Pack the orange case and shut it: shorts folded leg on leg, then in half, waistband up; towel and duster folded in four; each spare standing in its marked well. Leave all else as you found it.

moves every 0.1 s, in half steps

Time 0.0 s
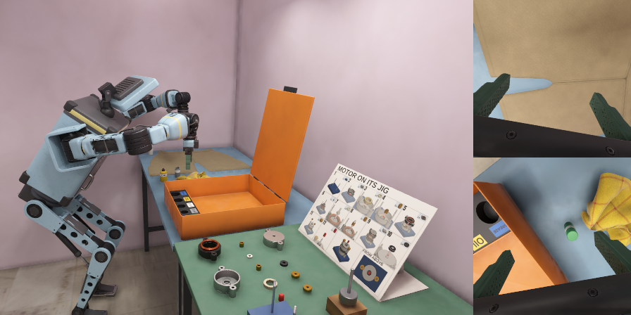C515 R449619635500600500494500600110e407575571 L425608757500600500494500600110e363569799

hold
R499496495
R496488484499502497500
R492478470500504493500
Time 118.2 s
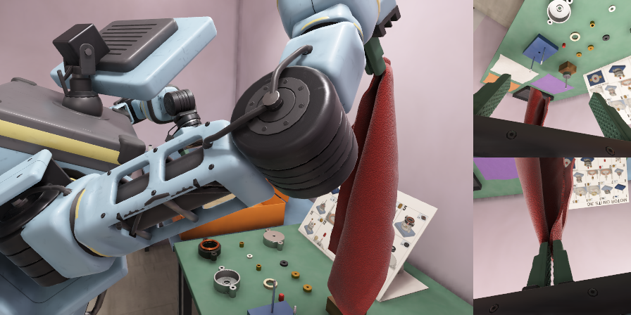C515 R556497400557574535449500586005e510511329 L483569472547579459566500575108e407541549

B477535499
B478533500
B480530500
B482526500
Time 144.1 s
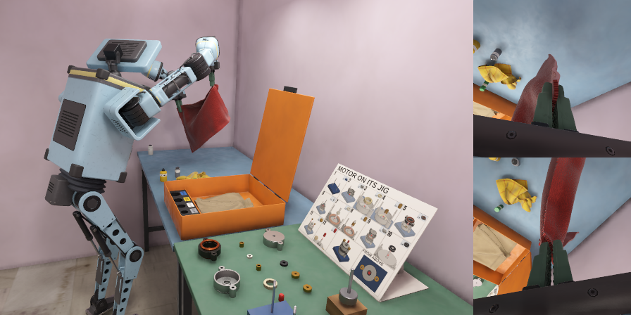C515 R471531708509600500530497595005e459505637 L420576766528594479562499579003e335503754

R486560513507524516500 L456494528513506514500e481502510
R484562512507524516500 L456492528511506513500e478502510
R484566512508524514500 L455494527510506515500e479502509
R486570513509522517500 L457496524510504515500e482502508
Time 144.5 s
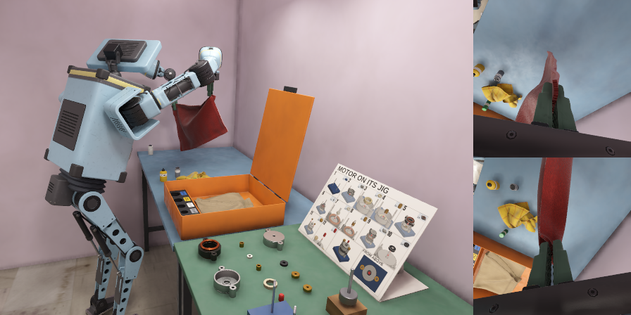C515 R467544711498600505546496588005e465511634 L410574772517598486565499576003e330503756

R487574511509522517500 L457496524513504514500e481504510
R485574510507524516500 L458492525513506514500e479504509
R484576512507524516500e529550486 L458494522511506513500e481506510
R487570511508520514500 L462494518509504512500e481506510
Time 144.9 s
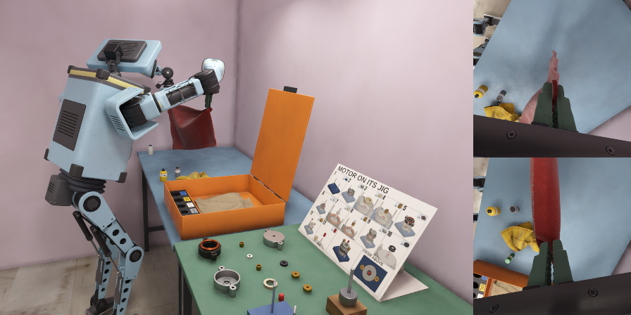C515 R464561713487598512561498579005e471521631 L401573777507600494568499573003e325504758

R488562509507518511500 L468496516510504510500e484510512
R492546507504514509500 L475496511507504508500e486508508
R494536503503510506500 L482500508503502506500e492508507
R496516502 L491498504502502504500e495504504
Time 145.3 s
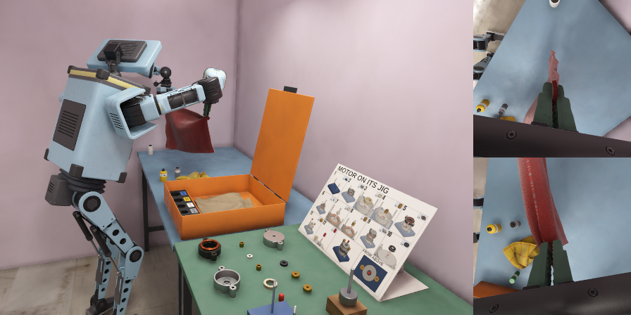C515 R462571715482597518569500572005e474527628 L395572780501600499570500572003e322506760

hold
hold
hold
hold
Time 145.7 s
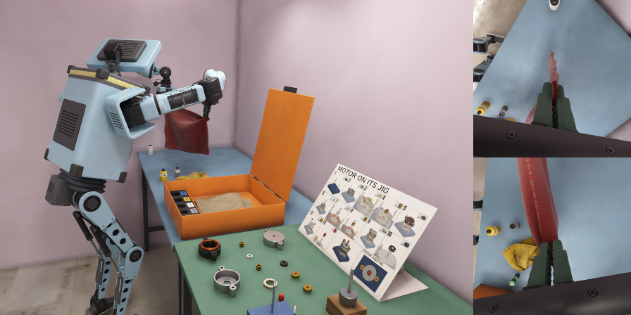C515 R462572715482597518570500572005e474527628 L395573780500600500570500571003e322506760

hold
hold
hold
hold
